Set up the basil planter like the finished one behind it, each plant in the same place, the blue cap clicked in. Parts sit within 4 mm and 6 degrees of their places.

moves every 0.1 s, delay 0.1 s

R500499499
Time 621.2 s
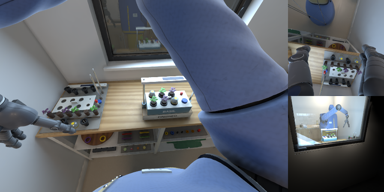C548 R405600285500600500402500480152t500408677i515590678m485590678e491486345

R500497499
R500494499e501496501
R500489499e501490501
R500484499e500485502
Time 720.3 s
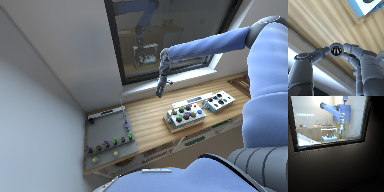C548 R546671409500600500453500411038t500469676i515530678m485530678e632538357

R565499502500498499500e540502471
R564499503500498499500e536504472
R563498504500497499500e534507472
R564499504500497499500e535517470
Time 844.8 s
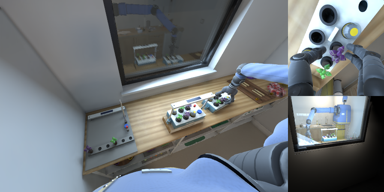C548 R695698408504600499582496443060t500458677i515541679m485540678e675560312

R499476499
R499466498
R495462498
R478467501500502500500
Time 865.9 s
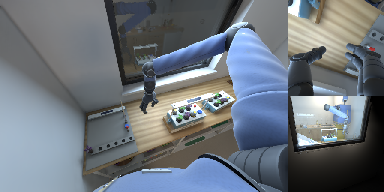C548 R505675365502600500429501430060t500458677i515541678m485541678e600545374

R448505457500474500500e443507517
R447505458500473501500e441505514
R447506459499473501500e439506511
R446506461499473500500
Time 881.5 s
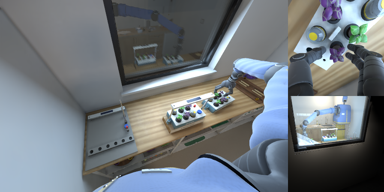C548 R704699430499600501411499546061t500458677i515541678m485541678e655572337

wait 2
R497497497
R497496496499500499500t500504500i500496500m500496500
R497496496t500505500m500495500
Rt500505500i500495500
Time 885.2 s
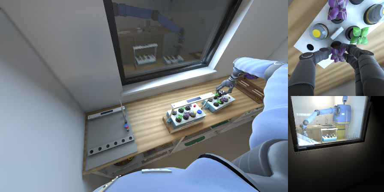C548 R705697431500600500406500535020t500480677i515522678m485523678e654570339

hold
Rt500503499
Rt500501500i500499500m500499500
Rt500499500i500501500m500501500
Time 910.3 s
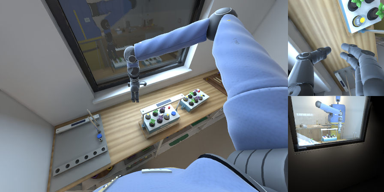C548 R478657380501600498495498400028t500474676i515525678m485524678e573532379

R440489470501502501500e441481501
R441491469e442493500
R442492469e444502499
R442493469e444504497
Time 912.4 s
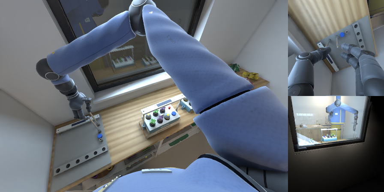C548 R403651342500600500491500400028t500474676i515525678m485524678e500524367

R501500500
hold
hold
hold
hold
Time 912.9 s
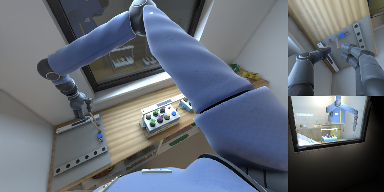C548 R403651342500600500491500400028t500474676i515525678m485524678e500525367

R499499499
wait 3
R499508498
R497517498
R496524498
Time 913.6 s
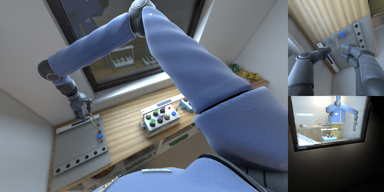C548 R402655342500600500491500400028t500474676i515525678m485524678e498527367

R497525498
R498525497
R499522498
R500518498e496512500
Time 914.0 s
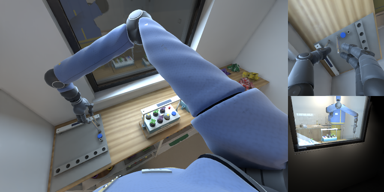C548 R402666342501600500491500400028t500474676i515525678m485524678e496535367

R501515499t500503500i500496500m500497500
R501510499t500504500
R500507499i500496500m500496500
Rt500504500i500496500m500496500
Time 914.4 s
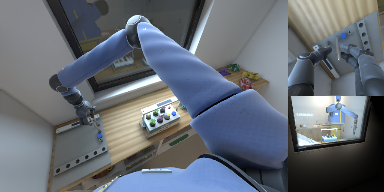C548 R402672342500600500491500400022t500477676i515521678m485522677e495538367

Rt500504500i500496500
Ri500496500m500496500
Rt500504500i500496500m500496500
Rt500504500i500496500
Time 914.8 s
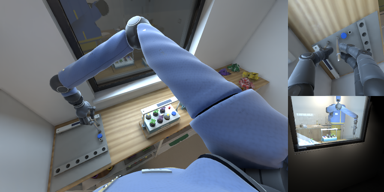C548 R402672342500600500491500400015t500481676i515518678m485518678e495538367

Ri500496500m500496500
R500500499t500504500i500495500m500496500
Rt500504500i500495500
Ri500495500m500496500
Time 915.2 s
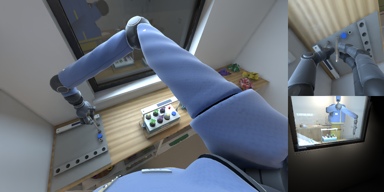C548 R402672342500600500491500400004t500486676i515512678m485513678e495538367

Rt500504500i500495500m500496500
Rt500504501i500496500
Rm500496500
Rt500500499m500501500
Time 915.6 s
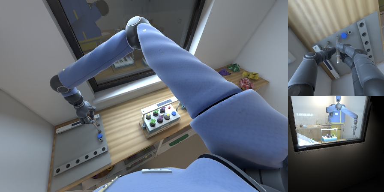C548 R402672342500600500491500400000t500489677i515508678m485510678e495538367

Rt500502498i500497498m500498499
Rt500505497i500495498m500496498
Rt500506497i500495497m500495498
Rt500506497i500495498
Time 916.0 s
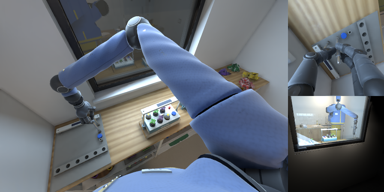C548 R402672342500600500491500400000t500491675i515505677m485509677e495538367

R500497498t500503499i500498499m500497499
R500491498
R500484499
R500480499
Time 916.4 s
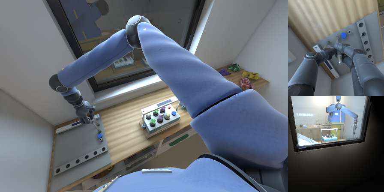C548 R402669342500600500491500400000t500492675i515505677m485508677e496536367

R500479499
R502479500t500503498i500498499m500498499
R503480500t500504498i500497499m500497499
R507482502e508487501
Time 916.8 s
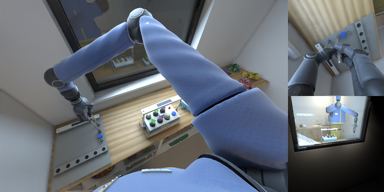C548 R402660342500600500491500400000t500492675i515505677m485508677e498531367

R512485504
R519488507
R526489511
R533490516
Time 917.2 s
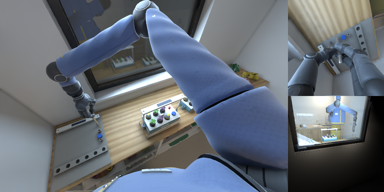C548 R410655346500600500491500400000t500492675i515504677m485507677e507526370

R539490519
R544491521e544490511
R547491523e547489510
R548492524e549492509
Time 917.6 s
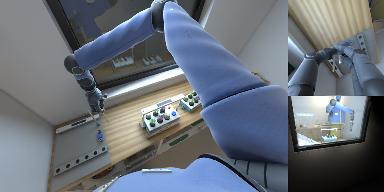C548 R429652355500600500491500400000t500492675i515504677m485507677e525522374

R548494524e551495508
R549496523e551496506
R549497523e550497504
R549497523e549497502
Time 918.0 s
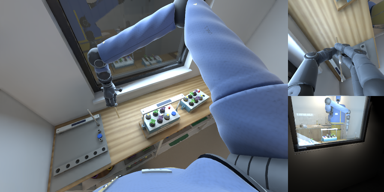C548 R450650366500600500491500400000t500492675i515504677m485507677e548519377

R550498523e550498500
R550498522e550498498
R550498521e549499496
R550498522e549499494
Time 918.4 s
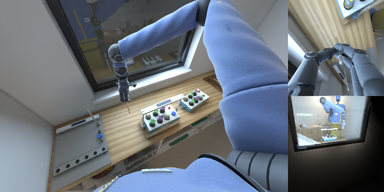C548 R472650376500600500491500400000t500492675i515504677m485507677e570518376

R550499521e548501493
R550498522e547500491
R550498522e546500489
R551499521e544503488
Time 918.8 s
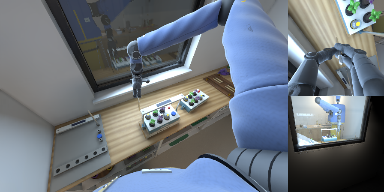C548 R494650386500600500491500400000t500492675i515504677m485507677e591517371

R551499520e543504487
R551498521e543502485
R551498520e541502484
R551498519e540503483
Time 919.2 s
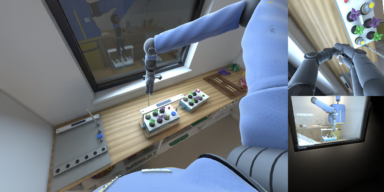C548 R517650395500600500491500400000t500492675i515504677m485507677e610518365

R551498518e539504482
R552498517e538505481
R552498515e535505481
R553499512500500499500e535506480
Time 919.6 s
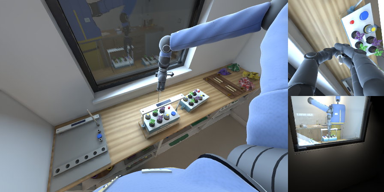C548 R540650403500600499491499400000t500492675i515504677m485507677e626519356

R553498510e535505478
R554498508e536506476
R554499505e537516476
R553499501e538523475
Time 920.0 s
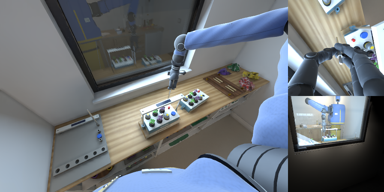C548 R564650407500600499491499400000t500492675i515504677m485507677e642522345

R552499499
R549499497
R545499495
R539499494e522508478
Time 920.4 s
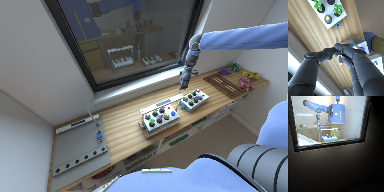C548 R585650406500600499491499400000t500492675i515504677m485507677e656529333

R534500495e518506481
R527500496e514506485
R521500496e510506489
R514499497
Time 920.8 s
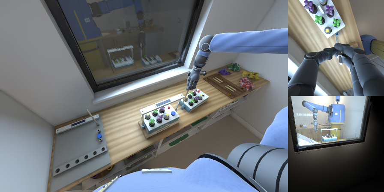C548 R598651405500600500491500400000t500492675i515504677m485507677e663531326

R509499497
R504499498i500497499
R501499498
hold
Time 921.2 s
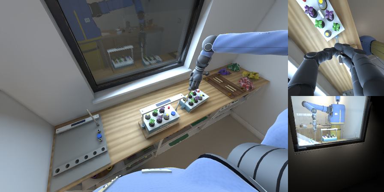C548 R601651404500600499491499400000t500492675i515504677m485507677e664532324

hold
hold
hold
hold
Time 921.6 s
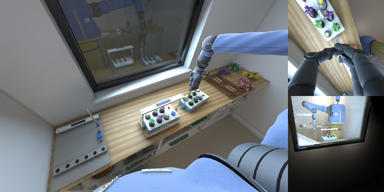C548 R601651404500600499491499400000t500492675i515504677m485507677e664532324

R498498498
hold
hold
hold
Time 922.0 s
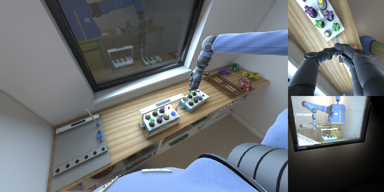C548 R601651404500600499491499400000t500492675i515504677m485507677e664532324

hold
hold
hold
R498501498
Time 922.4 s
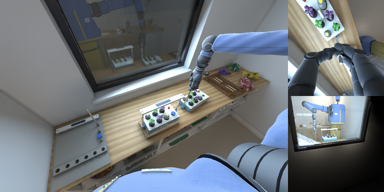C548 R601651404500600499491499400000t500492675i515504677m485507677e664532324

R498505498
R498510497
R498512497
R498512498
